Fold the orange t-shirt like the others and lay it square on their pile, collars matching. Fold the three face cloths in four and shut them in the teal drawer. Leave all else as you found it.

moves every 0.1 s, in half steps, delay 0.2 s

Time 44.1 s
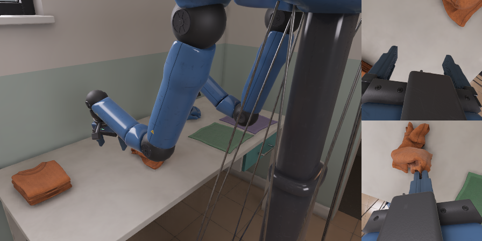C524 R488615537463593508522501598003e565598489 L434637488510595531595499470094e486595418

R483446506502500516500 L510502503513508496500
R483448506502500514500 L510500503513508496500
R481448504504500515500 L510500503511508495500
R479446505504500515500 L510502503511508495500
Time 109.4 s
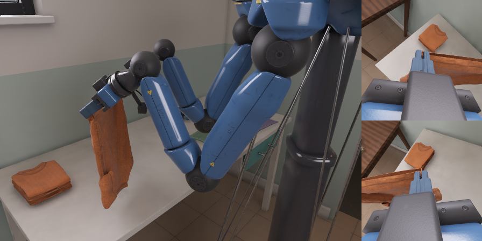C524 R440574482421561497503510599002e527607489 L434573421423562516513491599004e518606398

B479513474
B472518467
B467522461
B462525455
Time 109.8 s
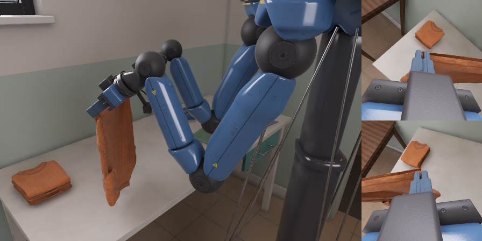C524 R449575486421561501509510599002e535607488 L439574426424562520519491598004e521606397

B459527450
B456530446
B454532443
B452533441
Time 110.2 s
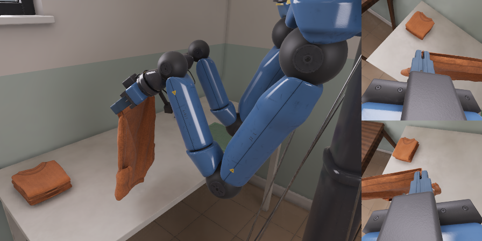C524 R474574490422561513524510597003e557607480 L455573432428562531533491594003e531606392

L500498496 B452533440
B453532442
B455531444
B457529447
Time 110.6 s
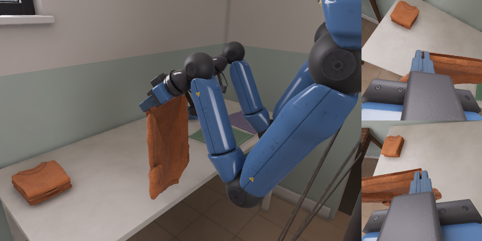C524 R505574490426561527541510591003e584607466 L476573436435562544550491586003e543606384

B460526451
B465523457
B470520463
B476516470
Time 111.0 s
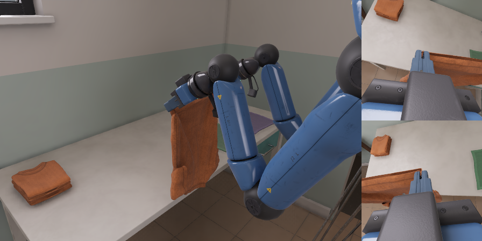C524 R531574486431561539555510583003e607607448 L494573437443562554563491577003e552606375

B482511478
B489507486
B495503494
hold
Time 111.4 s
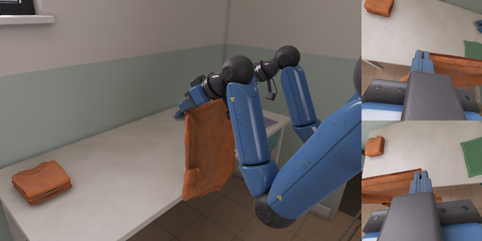C524 R545574482434561544562510578003e618607437 L504573436447561559569491572003e557606369

hold
hold
hold
hold
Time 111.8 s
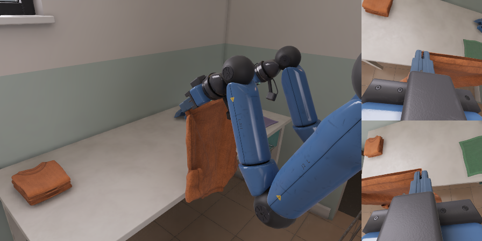C524 R545574483435561544562510578003e619607436 L504574438448562559569491571003e557606368

hold
hold
hold
hold
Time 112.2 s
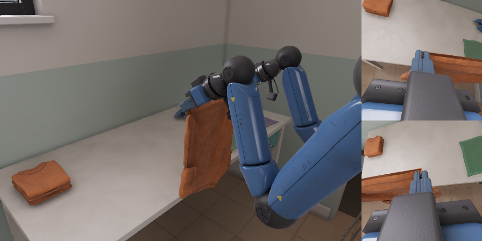C524 R545574482435561545562510578003e619607436 L504573437448562559569491571003e557606368

hold
hold
hold
hold
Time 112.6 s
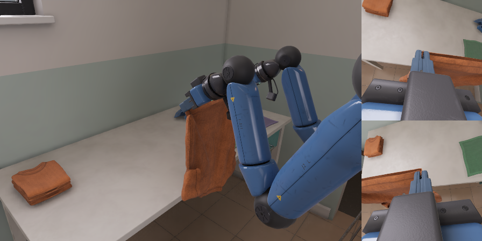C524 R545574482435561545562510578003e619607436 L504573437448562559569491571003e557606368

hold
hold
hold
hold
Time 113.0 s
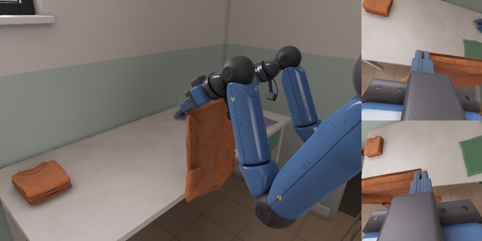C524 R545574482435561545562510578003e619607436 L504573437448562559569491571003e557606368

hold
hold
R500502500 L500502500
R500510500e500512500 L500510500e500512500
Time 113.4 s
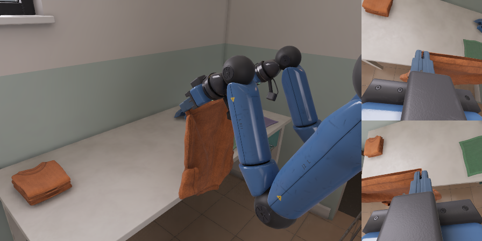C524 R545574482435561545562510578003e619607436 L504573437448562559569491571003e557606368

R500524500e498526502 L500524500e500526502
R500534500e498538502 L500536500e500538502
R500544500e502542498 L500544500e502542498
R500552500e511546493 L500552500e507546491
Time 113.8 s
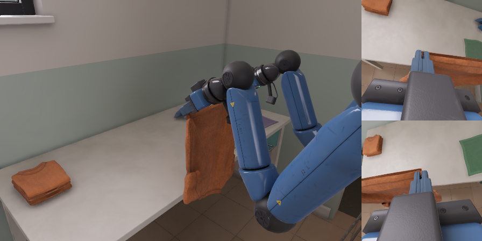C524 R545578482435561545562510578003e619610436 L504577437448562559569491571003e557609368

R500548500e509544495 L500548498e505544493
R502540498e502540500 L502540498e500540498
R502538498e500540500 L502538500e500540502
R500540500e500540500 L500538500e500540500
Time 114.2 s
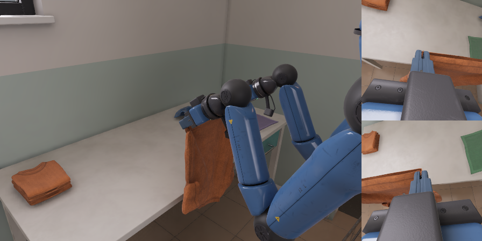C524 R545589482435561545562510578003e621619435 L504588437448562559569491571003e558618367

R500538502e498538502 L500536500e498538502
R500536500e498538502 L500536500e498538502
R502536500e498538502 L500538500e500540500
R502540500e500540500 L500540498e500540498
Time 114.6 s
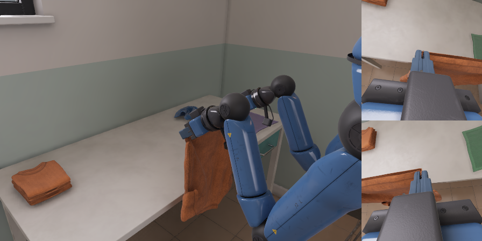C524 R545598482435561545562510578003e621628435 L504597437448562559569491571003e558627367

R500538500e498540500 L500538498e498540502
R500538500e498540502 L500538500e498540502
R500540500e500540500 L500540500e500540500
R500538500e498538500 L500538500e500538502
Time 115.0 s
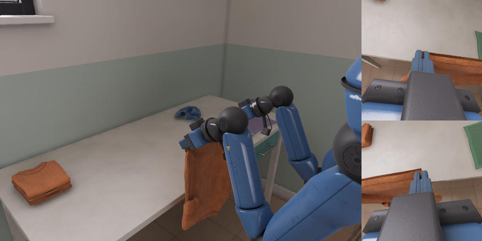C524 R545607482435561545562510578003e621637435 L504606437448562559569491571003e558636367

R502528498e491536505 L500528500e493534509
R502514498e489524507 L500514500e493522511
hold
hold
